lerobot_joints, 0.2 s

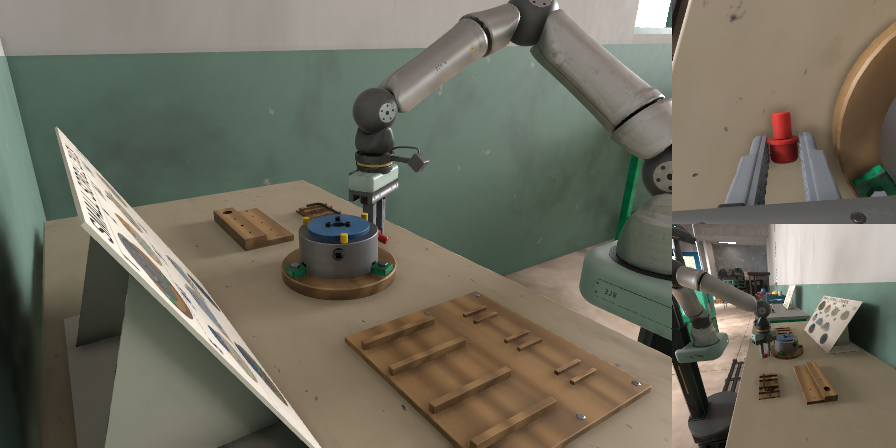R joints 84 47 65 104 131 -62 60, 433 -315 26, 0 0 -100, 87 49 0, 23. Torso joints 452. Camera 905 367 348, -47 -82 -35, -86 50 -2
{"j1.pos": 83.8, "j2.pos": 47.3, "j3.pos": 64.5, "j4.pos": 104.4, "j5.pos": 131.0, "j6.pos": -61.9, "j7.pos": 60.3, "grip.pos": 21, "t1.pos": 451.8}

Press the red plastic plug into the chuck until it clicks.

{"j1.pos": 83.5, "j2.pos": 47.6, "j3.pos": 64.0, "j4.pos": 104.6, "j5.pos": 130.7, "j6.pos": -61.3, "j7.pos": 60.6, "grip.pos": 0, "t1.pos": 451.8}
